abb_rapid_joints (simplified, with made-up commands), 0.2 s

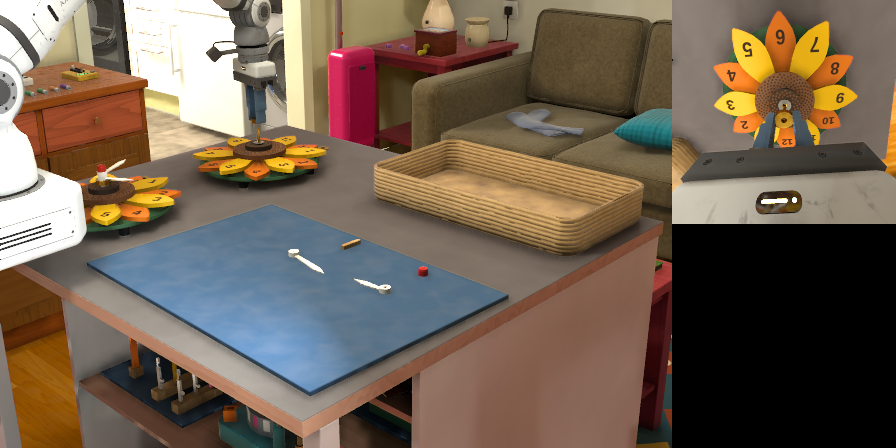R joints -8 51 75 -1 53 -157, 712 92 124, 1 -1 -100, 24 97 -1, 24. Torso joints 546. Base. Camera -577 -1378 625, 67 65 -36, 69 -73 -2
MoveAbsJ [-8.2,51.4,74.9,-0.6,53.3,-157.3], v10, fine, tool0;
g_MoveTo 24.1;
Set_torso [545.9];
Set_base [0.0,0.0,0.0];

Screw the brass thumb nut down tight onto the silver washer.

MoveAbsJ [-8.3,51.9,74.7,-0.6,53.0,-157.3], v30, fine, tool0;
g_MoveTo 0.3;
